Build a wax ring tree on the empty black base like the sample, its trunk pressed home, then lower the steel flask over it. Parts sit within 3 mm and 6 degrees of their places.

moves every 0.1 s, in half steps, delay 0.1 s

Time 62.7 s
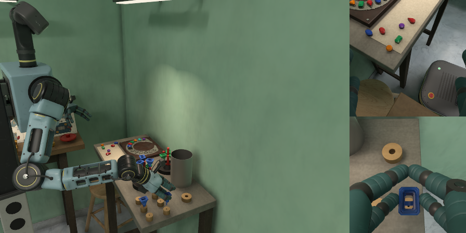C521 R497654462565567535548500412000t519495631i519507631m481521630r481482631e387623429 L363646609567559456448495414112t519566631i519434631m481434631r481566631e279620574

R508390577e550504501
R509402596e564510511
R512414611e579512518
R514428620e587512527
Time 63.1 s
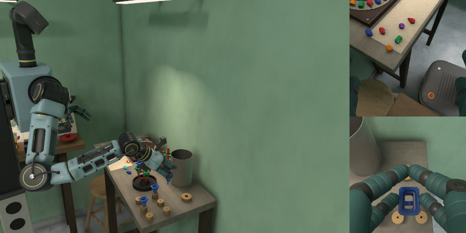C521 R498637474565567535548500412000t519495631i519507631m481521630r481482631e396624430 L363646609568559456448495414112t519566631i519434631m481434631r481566631e279620574

R514442627502500499500e593510538
R513452633e593508549
R512462636t500502499i500497499e593506559
R512472638
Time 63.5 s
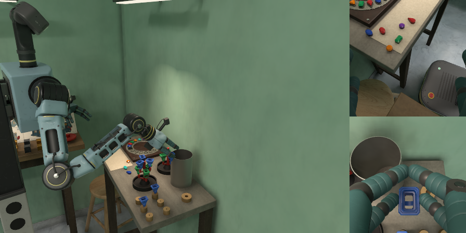C521 R500627495565567535547500412000t519495631i519507631m481521630r481482631e412626437 L363646609567559456448495414112t519566631i519434631m481434631r481566631e279621574

R510480640
R509492641
R507502642
R503518640
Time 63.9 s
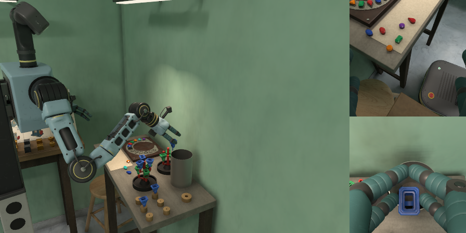C521 R503625518565567535547500412000t519495631i519508631m481521630r481482631e424627451 L363646609567559456448495414112t519566631i519434631m481434631r481566631e279621574

R501534636
R496556620
R493576598e494508558
R491582567
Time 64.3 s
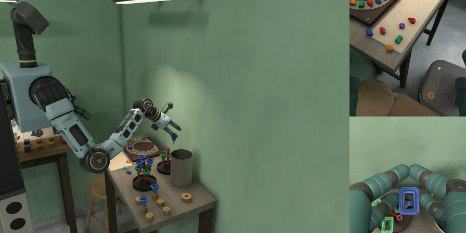C521 R503630539565567535547500412000t519495631i519508631m481521630r481482631e427628465 L363646609567559456448495414112t519566631i519434631m481434631r481566631e279621574

R493578539
R494558516
hold
R497514500
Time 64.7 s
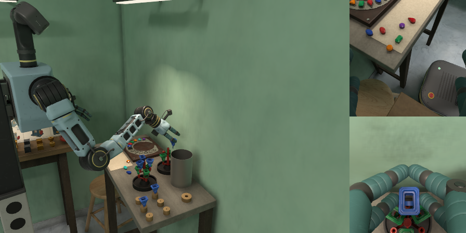C521 R503642546565567535547500412000t519495631i519508631m481521630r481482631e424629467 L363646609567559456448495414112t519566631i519434631m481434631r481566631e279620574

hold
hold
hold
hold
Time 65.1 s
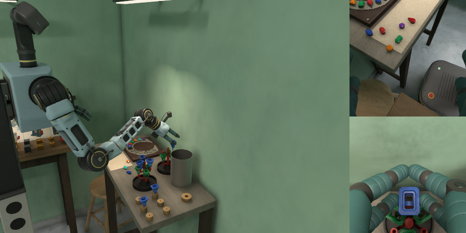C521 R502643546565567536548500412000t519495631i519508631m481521630r481482631e424629467 L363646609567559456448495414112t519566631i519434631m481434631r481566631e279620574

hold
hold
R499498496
hold
hold
Rt500501499
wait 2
R498504501498500501500t500502499
R500510503
R500516503500500503500
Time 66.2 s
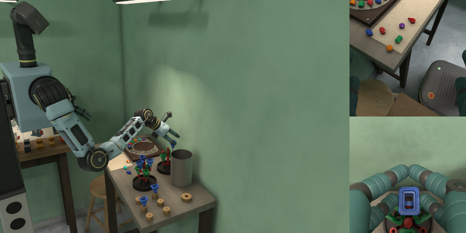C521 R503643546565567535548500412000t519494631i519508631m481521630r481482631e424629467 L363646609567559456448495414112t519566631i519434631m481434631r481566631e279620574

R500518500
R499518498
R499516498
R499512498
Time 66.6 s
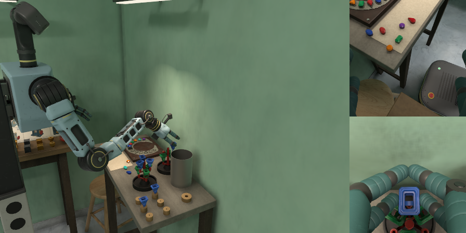C521 R503646546564568535548500412000t519494631i519508631m481521630r481482631e423629468 L363646609567559456448495414112t519566631i519434631m481434631r481566631e279620574

R499508498
hold
hold
hold
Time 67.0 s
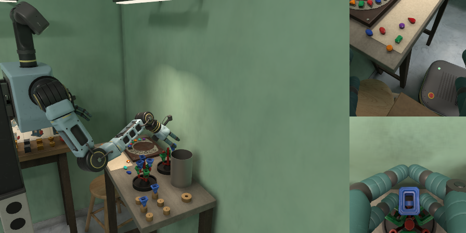C521 R503648546564568535548500412000t519494631i519508631m481521630r481482631e423630468 L363646609567559456448495414112t519566631i519434631m481434631r481566631e279620574

hold
Rt500498500i500501499m500498500r500501499
Rt500489500i500509500m500501500r500497500
Rt500484500i500515500m500502500r500495500
Rt500486500r500495500
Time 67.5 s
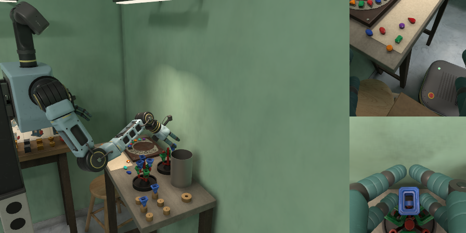C521 R503648546564568535548500412012t519485631i519514631m481521631r481480631e423630468 L363646609567559456448495414112t519566631i519434631m481434631r481566631e279620574

Ri500509500
hold
hold
R498496497t500497500i500503500m500503500r500498500
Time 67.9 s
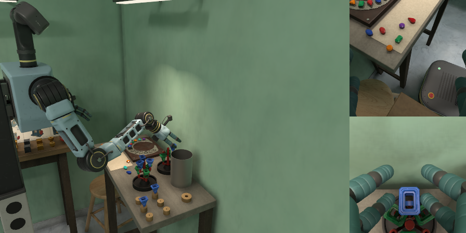C521 R503648546564568535548500412029t519477631i519523631m481522631r481477631e423630468 L363646609567559456448495414112t519566631i519434631m481434631r481566631e279620574

R497478495500498500500
R492454489498496501500t500498500
R483430468498494501500e515492472
R473418441498492501500
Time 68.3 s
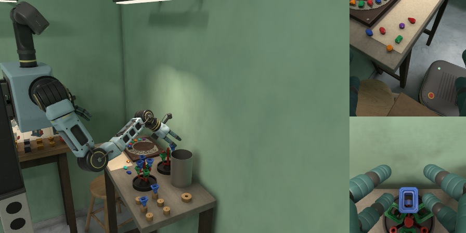C521 R502642545563568536549500413034t519475631i519525631m481525631r481475631e424629466 L363646609567559456448495415112t519566631i519434631m481434631r481566631e279620574

R465424409498488501500
R462440387498488504500
R463462372498486504500
R466478365498488504500
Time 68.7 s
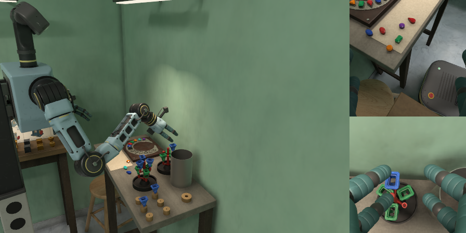C521 R496632529560569540555500416034t519475631i519525631m481525631r481475631e422628452 L363646609567559456448495415112t519566631i519434631m481434631r481566631e279621574

R466490362497486502500
R466500362495488503500
R465510363495486503500
R463518364495488503500
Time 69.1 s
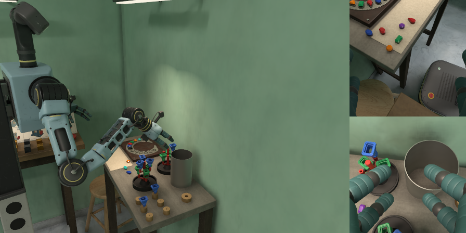C521 R490631507556571543561500421034t519475631i519525631m481525631r481475631e411625435 L363646609567559456448495415112t519566631i519434631m481434631r481566631e279621574

R463528367
R461538368498496501500
R459550372e378470459
R458560378
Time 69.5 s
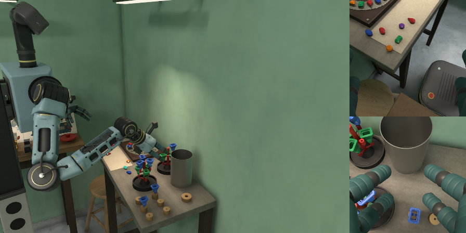C521 R484636487553572545564500424034t519475631i519525631m481525631r481475631e393621425 L363646609567559456448495415112t519566631i519434631m481434631r481566631e279621574

R457572386
R456584396
R460592416
R466596434
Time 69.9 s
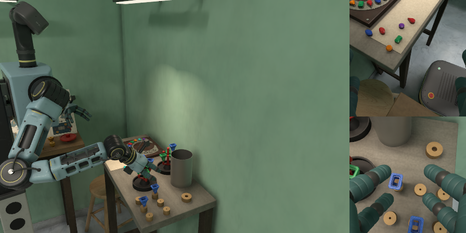C521 R478649470553572545564500423034t519475631i519525631m481525631r481475631e375616423 L363646609568559456448495415112t519566631i519434631m481434631r481566631e279621574

R476588458
R486572476
R493546490
hold
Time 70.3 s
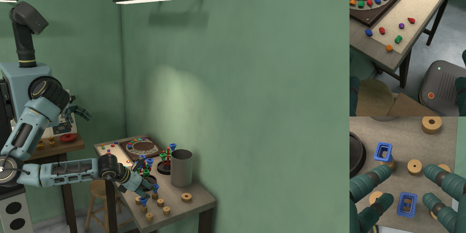C521 R474662464554572545564500423034t519475631i519525631m481525631r481475631e370616425 L363646609568559456448495414112t519566631i519434631m481434631r481566631e279620574

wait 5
R501500502
hold
hold
hold
